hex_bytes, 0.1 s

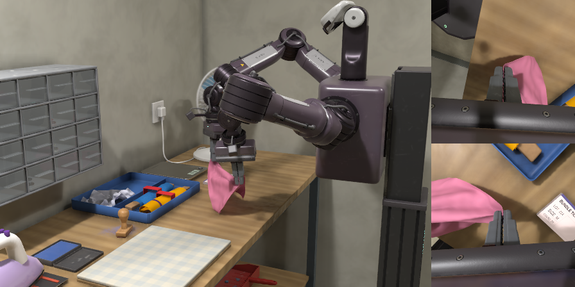R -9 451 1623, -4 100 -8, -35 6 94, 2. L 65 452 1387, 12 97 23, -98 8 18, 2. Base. Camera 1405, 0 24 97, 100 1 0

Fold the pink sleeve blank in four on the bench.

8008127DF7FE80080CFFF8037FF7E68018127C8F94800800800
